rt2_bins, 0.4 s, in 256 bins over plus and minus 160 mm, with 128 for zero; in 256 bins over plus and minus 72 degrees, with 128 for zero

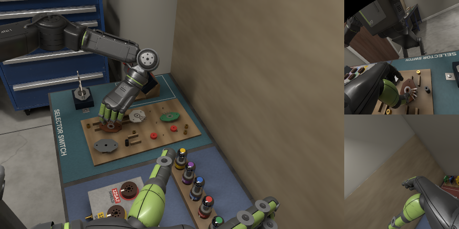R 448 -293 436, 82 55 -14, 57 -82 6, 96, tips 15 -12 123, 21 106 124, 4 106 125, -13 107 122, -28 104 102. L 427 217 55, -22 5 -98, 82 56 -16, 21, tips 15 -20 124, 16 -70 124, 6 -43 73, -10 -40 65, -21 -39 59. Base. Camera 328 -418 684, 32 65 -69, 92 -37 9

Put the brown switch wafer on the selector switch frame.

0 128 128 128 128 128 128 0 128 128 128 128 128 128 128 128 128 128 128 128 128 128 128 128 128 128 128 128 128 166 127 143 130 126 112 131 128 127 130 128 128 130 128 128 130 128 128 128
